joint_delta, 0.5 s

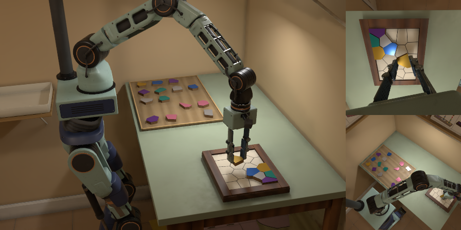R joints 27 54 -20 80 20 50 24, 479 -370 92, -2 1 -100, -97 -24 1, 39. Torso joints 414. Base. Camera 39 -1551 907, 16 87 -47, 98 -20 -3

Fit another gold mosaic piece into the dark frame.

R553647450231549621721495 B500500500
